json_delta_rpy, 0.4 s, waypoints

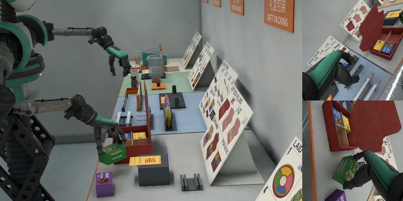R 366 -219 110, 23 -28 -93, 78 63 0, 89, tips 15 -5 125, 24 101 126, 7 97 125, -10 41 57, -21 40 52. L 417 281 293, -1 -1 -100, -87 50 0, 45, tips 15 -17 125, 24 -77 126, 7 -77 126, -10 -41 66, -21 -39 59. Base. Camera 426 -1728 697, 6 96 -26, 99 -8 -6

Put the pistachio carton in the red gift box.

{"right": {"position": {"x": 19.5, "y": 48.6, "z": 72.6}, "rotation": {"roll": -0.1, "pitch": -0.1, "yaw": 16.1}, "grip": 0.77, "thumb": {"thumb_x": -0.2, "thumb_y": 11.3, "thumb_z": 1.8}, "index": {"index_x": -0.1, "index_y": -3.3, "index_z": 0.9}, "middle": {"middle_x": -0.1, "middle_y": -8.8, "middle_z": 0.0}, "ring": {"ring_x": -0.2, "ring_y": 1.1, "ring_z": -1.1}, "little": {"little_x": -0.1, "little_y": 1.2, "little_z": -1.1}}, "left": {"position": {"x": 0.1, "y": 0.0, "z": 0.0}, "thumb": {"thumb_x": 0.1, "thumb_y": 0.2, "thumb_z": 0.0}, "ring": {"ring_x": 0.0, "ring_y": 0.3, "ring_z": -0.3}, "little": {"little_x": 0.2, "little_y": 0.0, "little_z": 0.1}}, "base": {"forward": 0.0, "left": -0.1, "turn_left": 0.0}}
